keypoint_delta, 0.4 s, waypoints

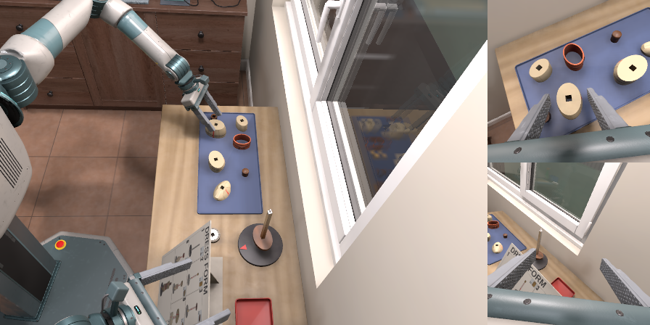R -17 788 236, 76 43 49, 60 -18 -78, 128. L -20 1115 979, 52 84 -15, -27 0 -96, 73. Base. Camera 1189, 7 81 58, 100 -8 0

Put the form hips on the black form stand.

R501500500 L505548501499500498500500498 B500500500
